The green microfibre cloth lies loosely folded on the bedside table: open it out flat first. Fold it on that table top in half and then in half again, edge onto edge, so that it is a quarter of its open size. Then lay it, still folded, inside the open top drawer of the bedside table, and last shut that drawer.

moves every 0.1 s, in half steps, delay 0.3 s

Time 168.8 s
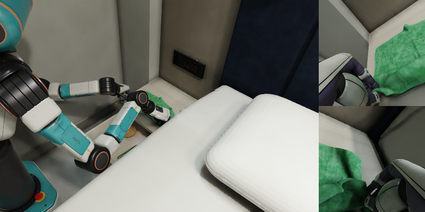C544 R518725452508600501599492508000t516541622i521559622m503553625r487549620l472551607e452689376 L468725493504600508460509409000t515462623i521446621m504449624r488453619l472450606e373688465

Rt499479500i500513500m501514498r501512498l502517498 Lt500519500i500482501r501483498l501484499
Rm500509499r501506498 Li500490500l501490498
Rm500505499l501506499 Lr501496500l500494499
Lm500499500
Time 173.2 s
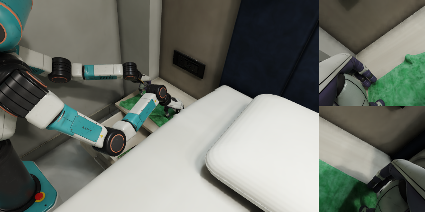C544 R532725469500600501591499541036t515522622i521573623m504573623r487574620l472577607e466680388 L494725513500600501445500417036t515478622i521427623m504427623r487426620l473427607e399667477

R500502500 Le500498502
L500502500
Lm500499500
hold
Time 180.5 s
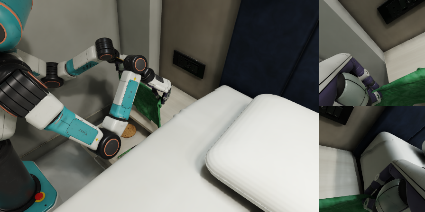C544 R515680449503600500600497508000t516538623i521553620m504550624r487548620l473550606e461683388 L470680492501600503459503409000t517463623i521447621m504451624r487452619l472450606e388674478

hold
hold
hold
hold
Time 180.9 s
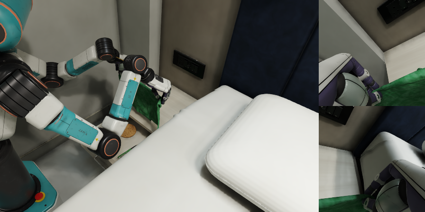C544 R515680449503600500600497508000t516538623i521553620m504550624r487548620l473550606e461683388 L470680492501600503459503409000t517463623i521447621m504451624r487452619l472450606e388674478

hold
R504504501 L499506506
R505510503 L502512509
R508522508500498500500 L506522512
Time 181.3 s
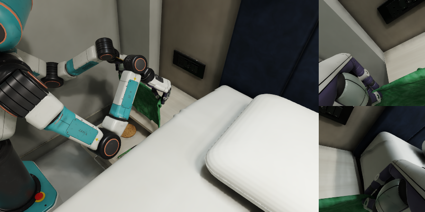C544 R515680449503600500600497508000t516538623i521553620m504550624r487548620l473550606e461683388 L470680492501600503459503409000t517463623i521447621m504451624r487452619l472450606e388674478

R511532513500496500500 L511530515e493502505
R516538518500494498500 L516538520
R523542524500494498500 L520542527500502498500
R529544527500492500500 L526544531500504498500
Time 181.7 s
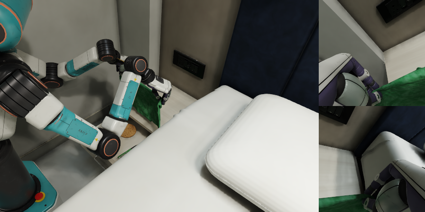C544 R516682450503600500600497508000t516538623i521553620m504550624r487548620l473550606e460683388 L471682493501600503459503409000t517463623i521447621m504451624r487452619l472450606e388675478

R530546529500492500500 L529544533502506500500
R532546530500492498500 L531544534502506500500
R532546532500490498500 L529546535500504500500
R534546532500488500500 L529546535500504498500
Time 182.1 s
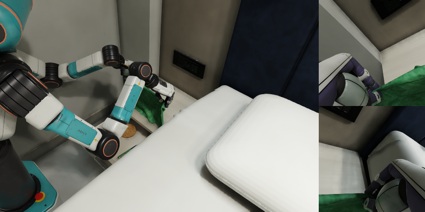C544 R521693456503600500599497514000t516538623i521553620m504550624r487548620l473550606e460684388 L476693498501600503457503410000t517463623i521447621m504451624r487452619l472450606e388675478

R534546532502488500500 L531544536500506498500
R534546532502486498500 L531544536502508498500
R534544530500484498500 L531544536503508497500
R532544530500482500500 L529544535503508497500
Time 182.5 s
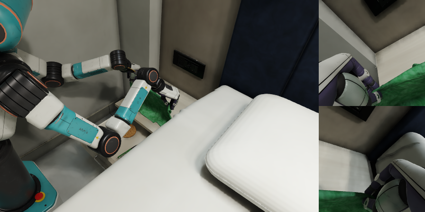C544 R528703464503600500598497521000t516538623i521553620m504550624r487548620l473550606e462682391 L483703505501600503454503411000t517463623i521447621m504451624r487452619l472450606e390673478

R534544532500482498500 L529544535504508499500
R532544530500482498500 L527542535504508499500
R529540527502484498500 L525538532503508497500
R526534522502486498500 L524534528503506497500e521478505
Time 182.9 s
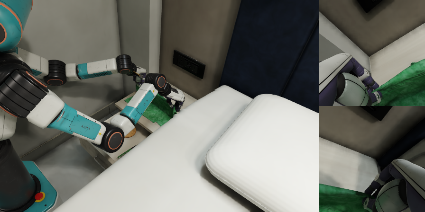C544 R534713471503600501594497533000t516538623i521553620m504550624r487548620l473550606e465679394 L490713513503600504448505414000t517463623i521447621m504451624r487452619l472450606e394670478

R524530520500486498500 L521530525505506497500e523474509
R522524519500488498500 L517526522e521474509
R519522517500490498500 L514522520503502497500e521474505
R514518511500492498500 L511516515502502498500e518478502
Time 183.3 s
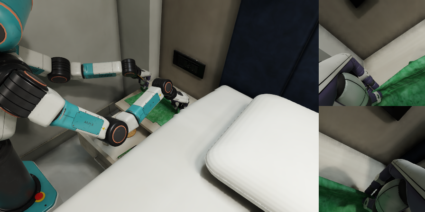C544 R539720476503600502590496543000t516538623i521553620m504550624r487548620l473550606e467676398 L495720518504600506444507417000t517463623i521447621m504451624r487452619l472450606e398667479

R509508506 L506508512502502498500e514484503
R506506501500498498500 Le506494501
L499500504
hold
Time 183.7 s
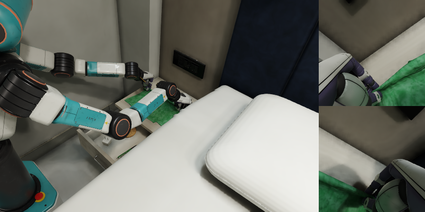C544 R543725480504600502587496550000t516538623i521553620m504550624r487548620l473550606e470672402 L499725522506600508442510419000t517463623i521447621m504451624r487452619l472450606e403661480

hold
R502504500500492502500 L500506502492504506500
R503510503497486503500 L501510504488506509500e526468504
R504506501497490503500 L502506502492504506500
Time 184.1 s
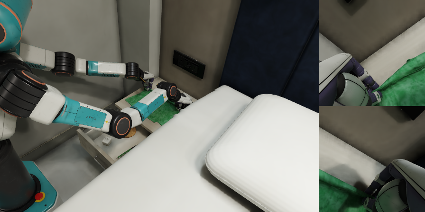C544 R544726481504600503586495550000t516538623i521553620m504550624r487548620l473550606e470671402 L500726523506599508442510419000t517463623i521447621m504451624r487452619l472450606e404660480

R502502498500496502500 L499500504497502503500
hold
hold
Ri500494498m501495497 L498500502m500505497
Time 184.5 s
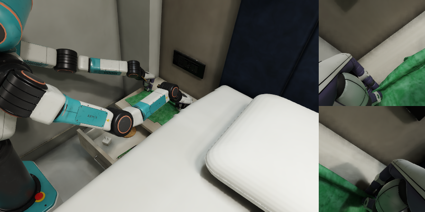C544 R544727481502600502583497556000t516538623i521553620m504550624r487548620l473550606e472670403 L500727523502600503439503421000t517463623i521447621m504451624r487452619l472450606e407656480

Rt499505497i500502501m500505500r499507501l498508502 Lt499495497i501498501m499495500r499492502l498492502
Rt498485500i500519503m500520501r498525502l497522502 Lt498514500i501481503m499481501r498477502l497478502
Rt498473500i500530502m500531500r500535500l499530500 Lt498526499i500470502m500466500r498466500l499470500
Rt499471500m500528499r500525499l501525498 Lt498528500m501473499r501473499l502472498
Rt500476499i500516500m500516499r502512498 Lt499520499i499482499m501481497r502487498
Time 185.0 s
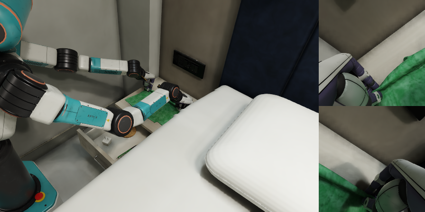C544 R544727481502600502583497556000t517538622i521554621m504551624r487549620l472551607e472670403 L500727523502600502439502421000t517463623i521446621m504450624r487451620l471449606e408656480

Rt500484498m500508499r501507499l502509498 Lt499512499i500493499m500490498r502493499l502491498
Rt500490498r501505499 Lt500508499m500495500r501496499
Li500500499m500499500
Rt500501501 Lt500502500i500501500
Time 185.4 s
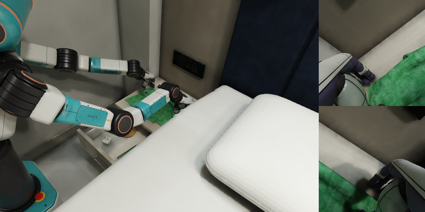C544 R544727481502600502583497556056t515512622i521583623m504582623r487581620l471582606e472669403 L499727523501600502439502421055t515488622i521417624m504419623r487418620l471417606e408656480

Rt500507501 Lt500497500m500501500
Lt500495500
Rt500506501 Lt500495500
Rt500504501
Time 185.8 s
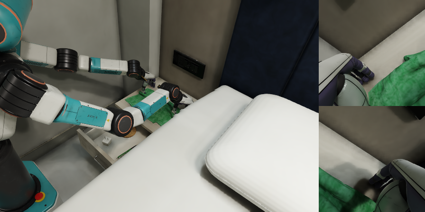C544 R544728481502600502583497556067t515503621i521585623m504585623r488586619l472587605e472670403 L500727523501600502439502421066t515495621i521415623m504415622r488415619l472413605e408656480

Lt500499501
Rt499503500
R498500500500500498500 L500498500502500498500
R498498500506500491500 L500496500508500494500
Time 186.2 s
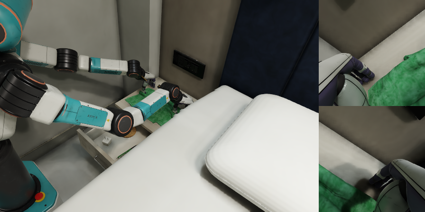C544 R544727481502600502583497556061t515509622i521585623m504585623r488586619l472587605e472669403 L500727523502600502439502421060t515490621i521415623m504415623r488414619l472413605e408656480

R500496500509500486500 L498496502513500489500e471518520
R503494503513500480500 L499494504520500486500
R506494508515500479500 L504494509520500484500
R511494513515500481500t501500500 L511494513518500486500
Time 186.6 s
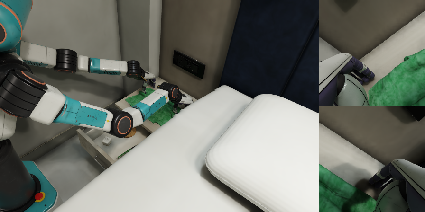C544 R544727481505600504582494556059t515511622i521585623m504585623r488586619l472587605e471671402 L500727523504600504439506421060t515490622i521415623m504415623r488414619l472413605e406657481

R515496516512500482500 L515496516515500489500
R517496516510500484500 L517496516515500489500t500499499
R515496516509500486500t501499500 L514496518515500489500e516490493
R513494515509500488500 L513494515512500491500e515486495
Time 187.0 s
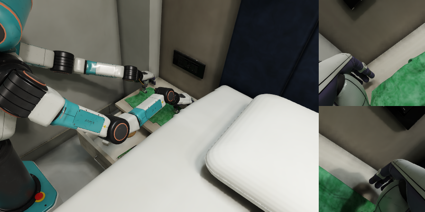C544 R547725484520597514580475555059t515511622i521585623m504585623r488586619l472587605e468675399 L502725526515597519441525423060t515490622i521415623m504415623r488414619l472413605e402660482

R509490512506500491500 L509488512508500494500e510490500
R505478505503500497500 L505476505
R500468500500500502500 L500468502498500502500t500501501
R498468498497500503500 L498468498
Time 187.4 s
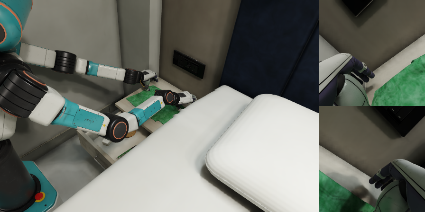C544 R550724487529594520577465553059t515511622i521585623m504585623r488586619l472587605e467674401 L505724529521594528443535426059t515489621i521415623m504415623r488414619l472413605e405658481

R498476500 L498476498498500502500
R500488500
L500496500
R500498500
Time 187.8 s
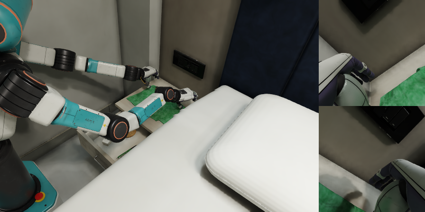C544 R551719487529594520577465553060t515510622i521585623m504585623r488586619l472587605e468674400 L505718530521594528443535426060t515490622i521415623m504415623r488414619l472413605e402657485

hold
hold
L500498500e500510490
Le500518482
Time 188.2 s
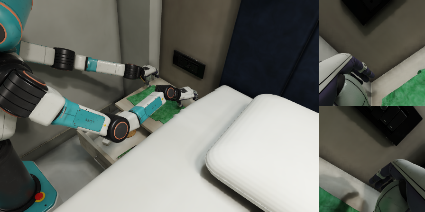C544 R551718487528594520577465553060t515510622i521585623m504585623r488586619l472587605e468674400 L505718530521594527442534426061t515490622i521415623m504415623r488414619l472413605e402657485

Le499522479
Le501520478
Le501520476
Le504518474
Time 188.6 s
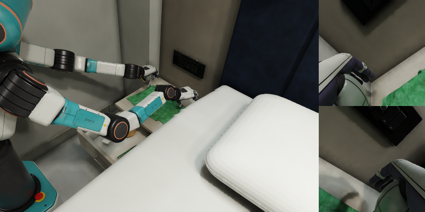C544 R551718487528594520577465553060t515510622i521585623m504585623r488586619l472587605e468674400 L505717530521594527442534426061t515490622i521415623m504415623r488414619l472413605e402659483

Le504516474
Le506514475
Le505510479
hold
